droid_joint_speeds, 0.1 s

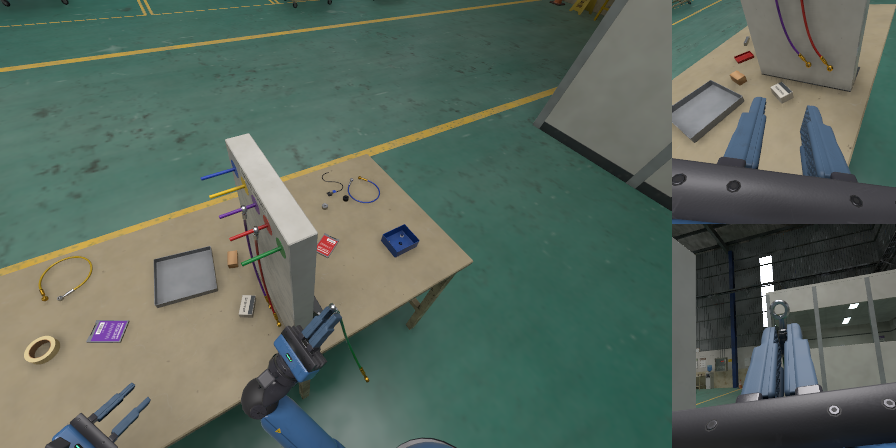R joints -21 -4 134 -128 -76 -135, 360 -290 454, 10 -79 61, -100 -7 7, 9. L joints 13 4 128 68 -92 115, 492 99 270, 43 -85 -30, -89 -34 -32, 34. Torso joints 626. Base. Camera 193 -128 1022, 48 -41 -78, -57 -82 8

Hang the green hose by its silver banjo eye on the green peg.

[-0.38, 0.76, -0.69, -0.15, -0.56, -0.29, 1.00, 0.00, 0.00, -0.01, 0.00, 0.00, 0.00, 0.64, 0.000, 0.000, 0.000, 0.00]
